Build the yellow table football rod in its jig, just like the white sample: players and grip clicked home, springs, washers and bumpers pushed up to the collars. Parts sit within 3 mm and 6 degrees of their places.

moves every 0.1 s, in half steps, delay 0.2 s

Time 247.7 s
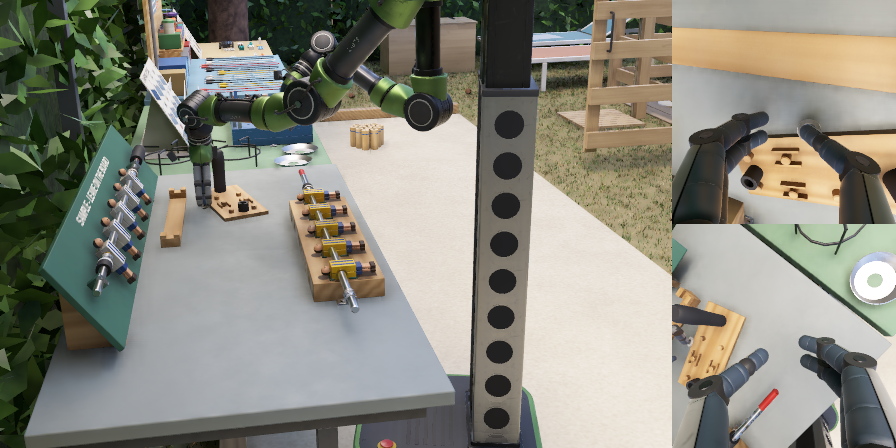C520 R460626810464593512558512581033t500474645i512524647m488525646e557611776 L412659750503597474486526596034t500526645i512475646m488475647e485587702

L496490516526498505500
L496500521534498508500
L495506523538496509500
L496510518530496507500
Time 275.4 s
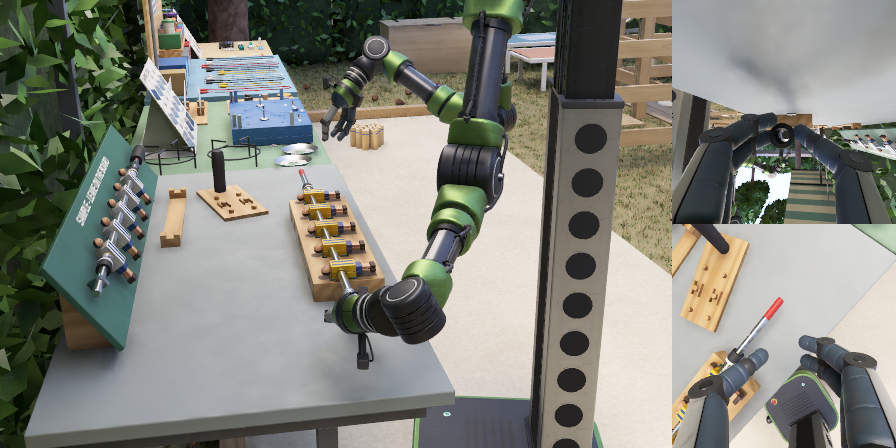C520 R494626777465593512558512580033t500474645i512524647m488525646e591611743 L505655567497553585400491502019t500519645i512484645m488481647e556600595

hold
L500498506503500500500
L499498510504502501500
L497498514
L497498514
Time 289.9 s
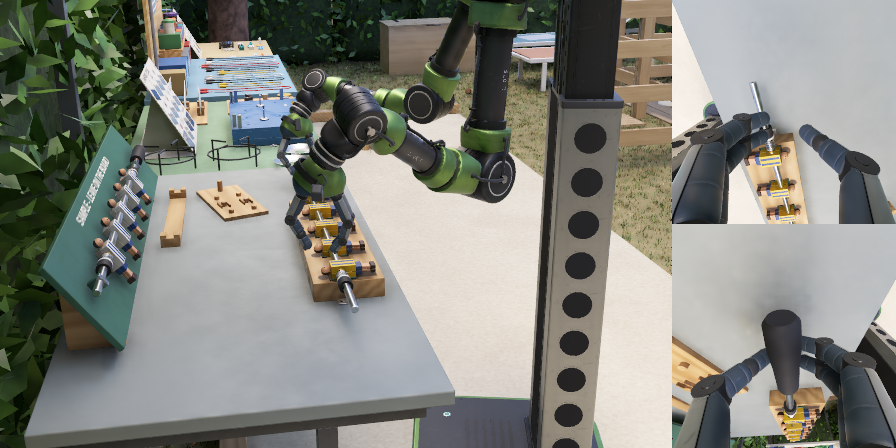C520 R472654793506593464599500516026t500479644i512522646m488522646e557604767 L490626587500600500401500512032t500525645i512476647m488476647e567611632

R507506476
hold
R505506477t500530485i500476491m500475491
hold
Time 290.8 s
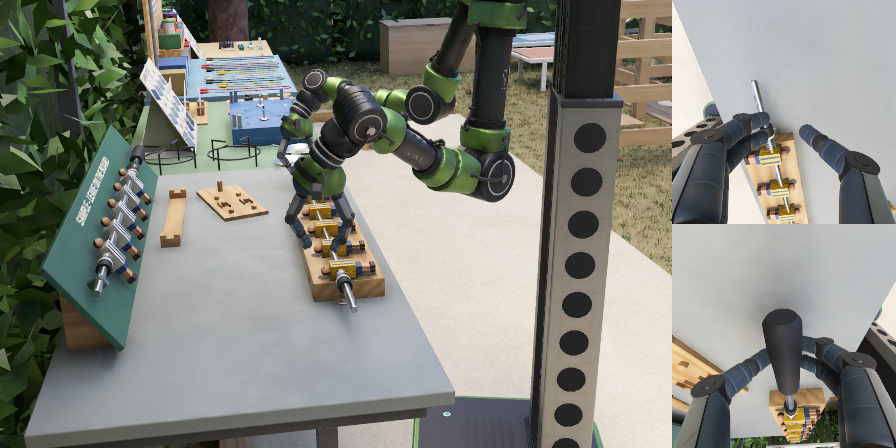C520 R472654792506593464599500516026t500480644i512522646m488522646e557604766 L490626587500600500401500512032t500525645i512476647m488476647e567611632

R502498510
R500498514
hold
hold
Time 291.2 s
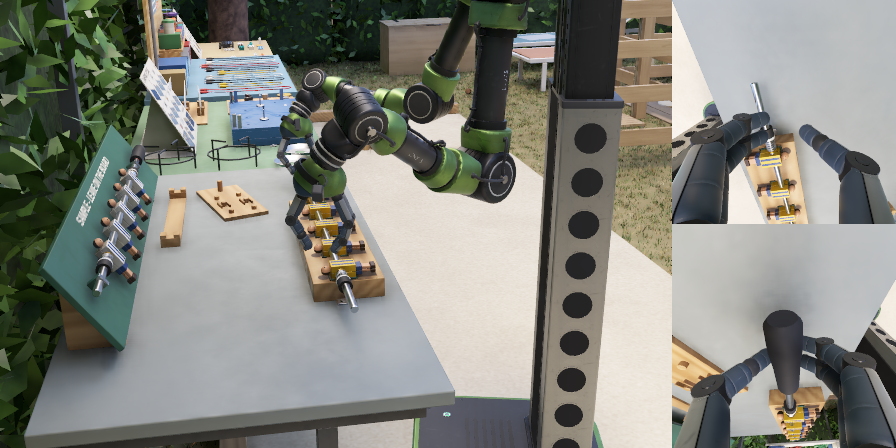C520 R471654793506593464599500517026t500480644i512522646m488523646e556604767 L490626586500600500401500512032t500525645i512476647m488476647e567611632

R500500506
hold
hold
hold
R501498501
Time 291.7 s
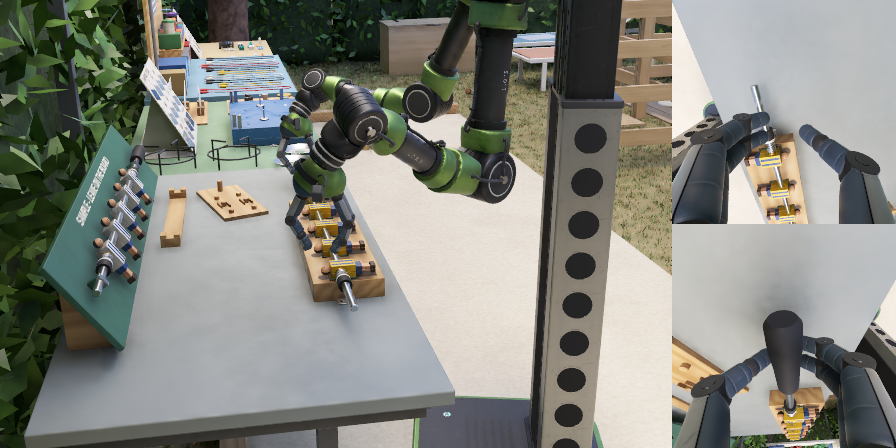C520 R471654794506593463599500516026t500480644i512522646m488523646e556603768 L490626586500600500401500512032t500525645i512476647m488476647e567611632

R503498500
R503498497
hold
R501500496
R503500494
hold
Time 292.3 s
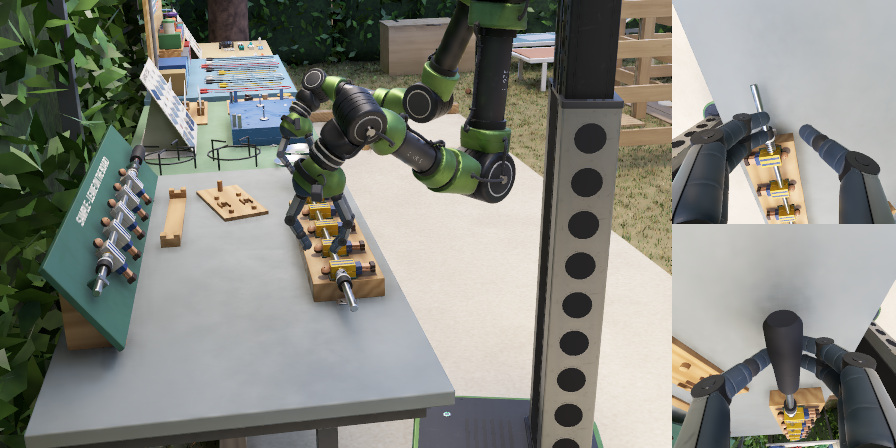C520 R471654794506593464599500516026t500480644i512522646m488523646e556603767 L490626586500600500401500512032t500525645i512476647m488476647e567611632

hold
hold
hold
Rt500522490i500481493m500480493
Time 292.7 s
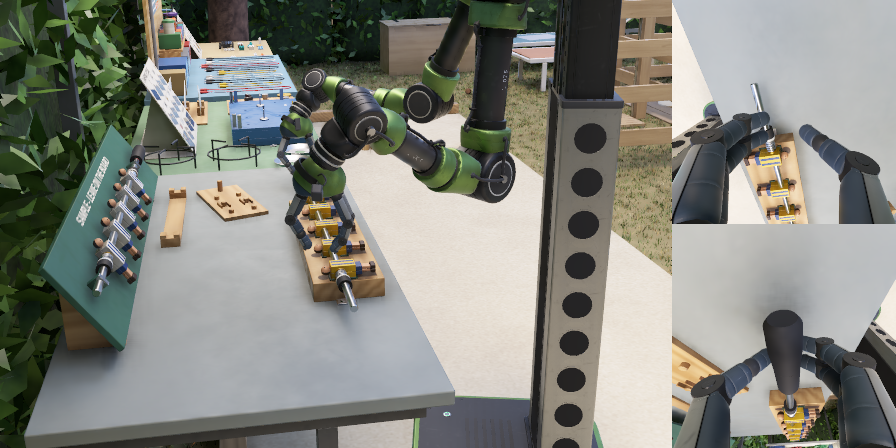C520 R471654793506593464599500516026t500480644i512522646m488523646e556603767 L490626587500600500401500512032t500525645i512476647m488476647e567611632

Rt500508497i500493498m500493498
Rt500499500i500501500m500501500
Rt500498500i500502500m500502500
Rt500497500i500503500m500503500
Rt500497500i500504500m500504500
Rt500494501i500505500m500505500
hold
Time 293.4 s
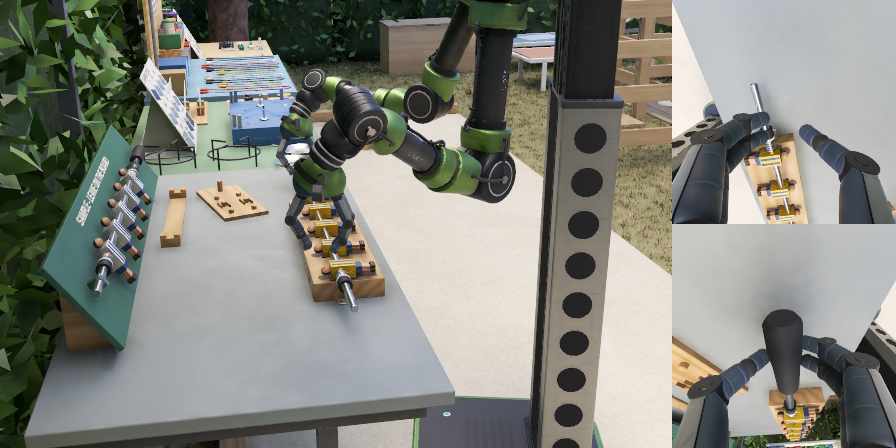C520 R471654793506593464599500516032t500476644i512525646m488526647e556604767 L490626586500600500401500512032t500525645i512476647m488476647e567611632

Rt500495501
hold
R501496501
R500484503
R500468506
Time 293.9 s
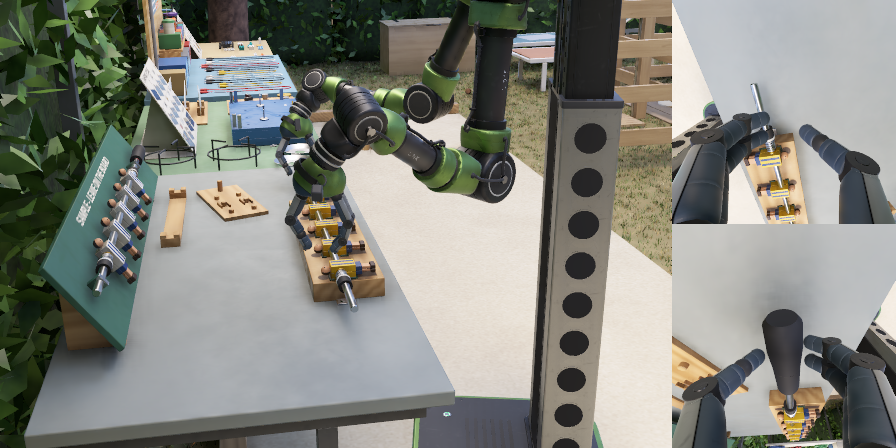C520 R471654793506593464599500516043t500470645i512530646m488530647e556604767 L490626586500600500401500512032t500525645i512476647m488476647e567611632

R500442511
R500420514
R502404513
R500398508
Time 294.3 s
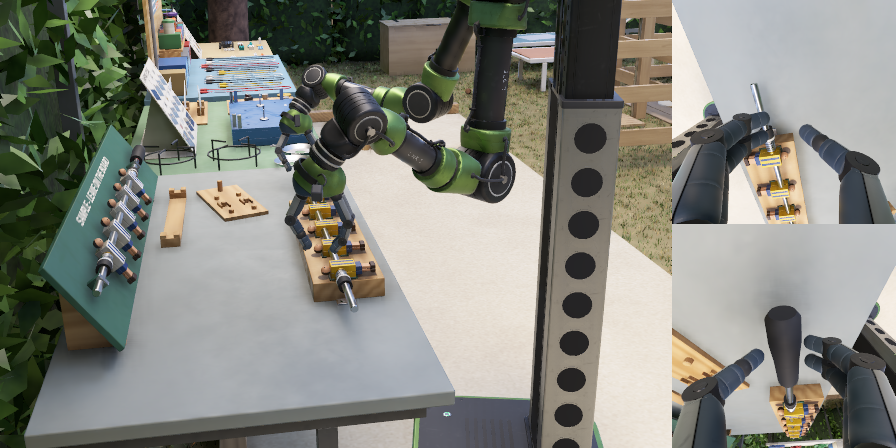C520 R471650794506593464599500516044t500469645i512530646m488530647e556603767 L490626586500600500401500512032t500525645i512476647m488476647e567611632

R501404504
R501418501
R503438500
R503456500
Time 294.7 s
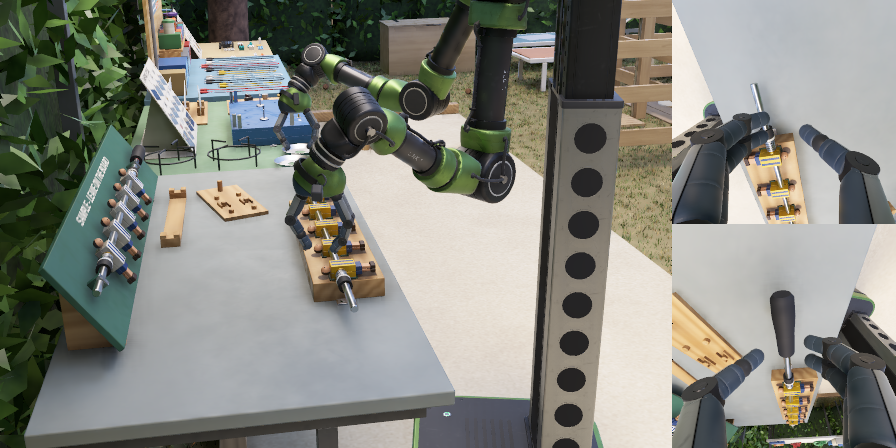C520 R471635795506593464599500516044t500469645i512530646m488530647e554602769 L490626586500600500401500512032t500525645i512476647m488476647e567611632

hold
R503486500
hold
hold
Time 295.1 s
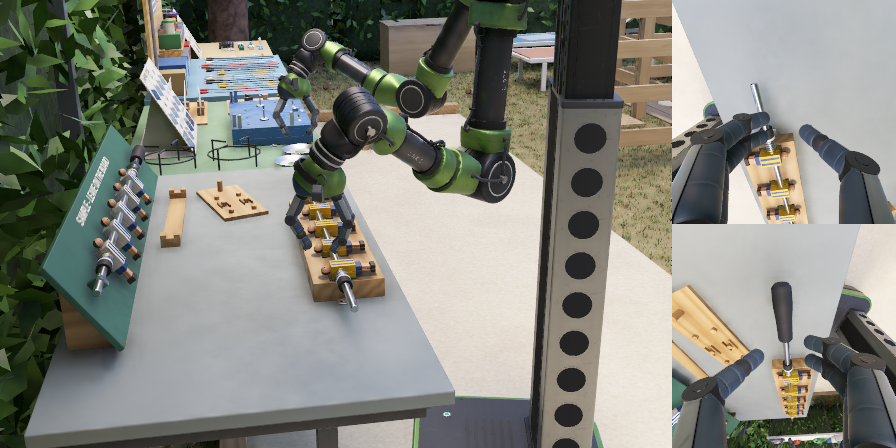C520 R471627795506593464599500516044t500469645i512530646m488530647e552601771 L490626586500600500401500512032t500525645i512476647m488476647e567611632

hold
hold
hold
hold
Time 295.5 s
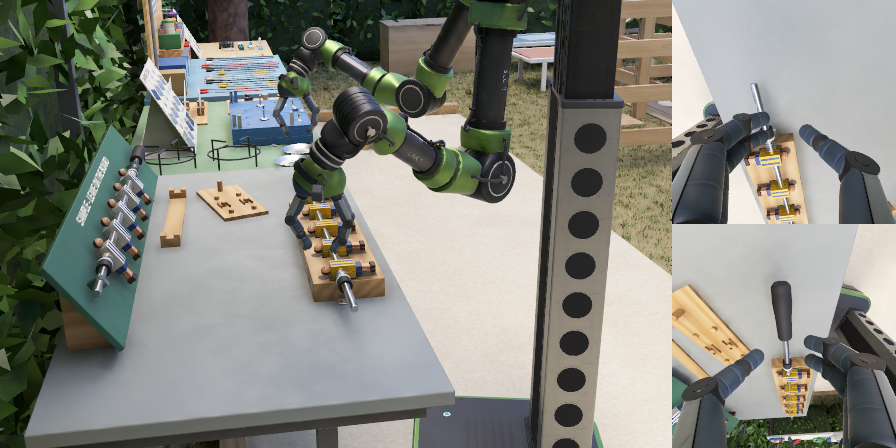C520 R471626795506593464599500516044t500469645i512530646m488530647e552601771 L490626586500600500401500512032t500525645i512476647m488476647e567611632

hold
hold
hold
hold
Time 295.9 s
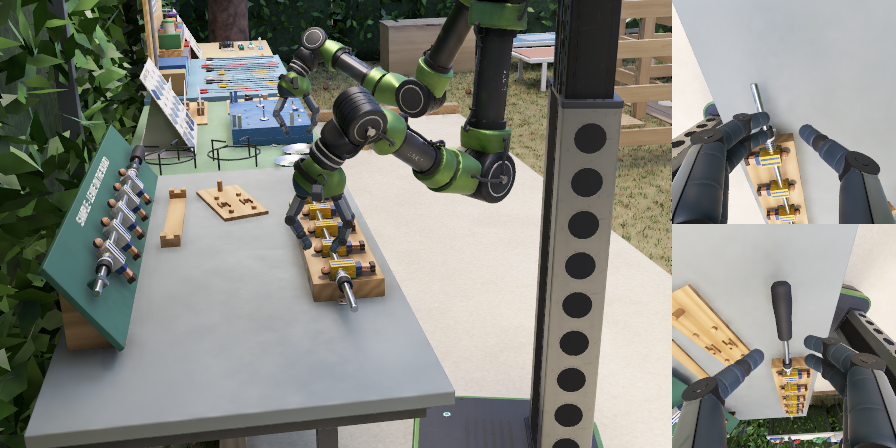C520 R471626795506593464599500516044t500469645i512530646m488530647e552601771 L490626586500600500401500512032t500525645i512476647m488476647e567611632

hold
hold
hold
hold
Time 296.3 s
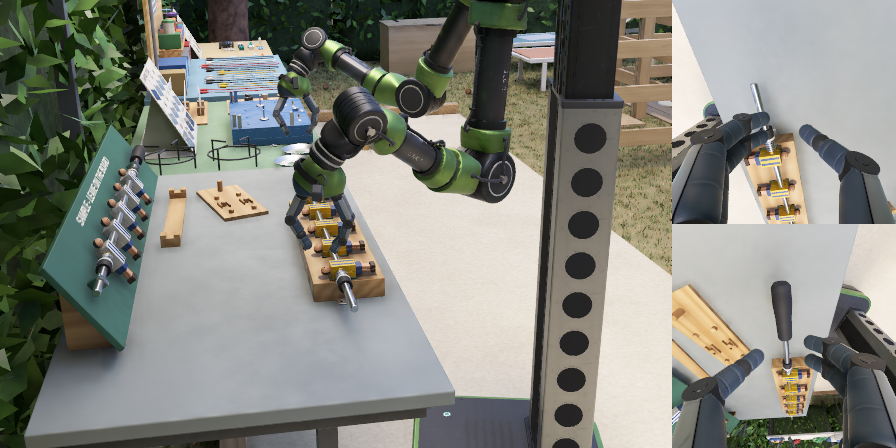C520 R471626795506593464599500516044t500469645i512530646m488530647e552601771 L490626586500600500401500512032t500525645i512476647m488476647e567611632

done
